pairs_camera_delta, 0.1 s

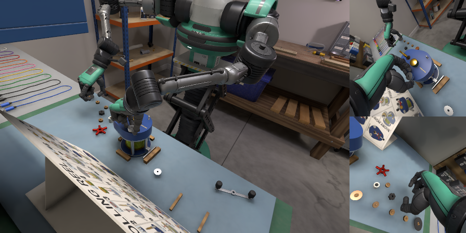R -336 -73 743, -13 79 60, -56 44 -70, 19, tips 17 24 106, 17 71 107, 7 43 74, -10 40 66, -21 39 59. L -133 33 549, -13 77 62, 59 57 -58, 25, tips 15 -27 124, 24 -67 125, 6 -67 125, -10 -40 66, -21 -39 59. Base. Camera 525, 12 -79 -60

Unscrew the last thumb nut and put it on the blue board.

R: position x=+0 y=+0 z=+0 grip=-1 thumb thumb_x=+0 thumb_y=+1 thumb_z=+1 index index_x=+0 index_y=+0 index_z=+0 middle middle_x=+0 middle_y=+0 middle_z=+0 ring ring_x=+0 ring_y=+0 ring_z=+0 little little_x=+0 little_y=+0 little_z=+0 | L: position x=+0 y=+0 z=+0 rotation rx=+0.0 ry=+0.0 rz=+0.0 grip=-8 thumb thumb_x=+0 thumb_y=-4 thumb_z=+0 index index_x=+0 index_y=+3 index_z=+0 middle middle_x=+0 middle_y=+3 middle_z=+0 ring ring_x=+0 ring_y=+0 ring_z=-1 little little_x=+0 little_y=+0 little_z=-1 | base forward=+0 left=+0 turn_left=+0.0
